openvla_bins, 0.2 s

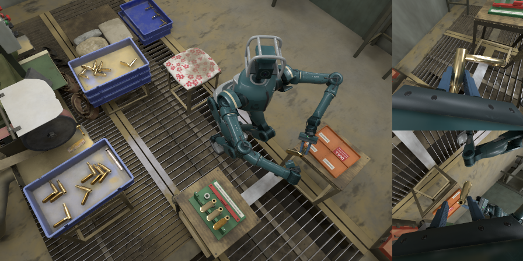R 572 212 1603, 27 -19 94, -36 -93 -8, 44. L 703 141 1743, -23 95 21, -81 -31 50, 27. Base. Camera 2259, 2 -48 -88

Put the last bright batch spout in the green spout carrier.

155 115 142 141 137 134 102 113 133 116 121 144 144 0 128 128 128
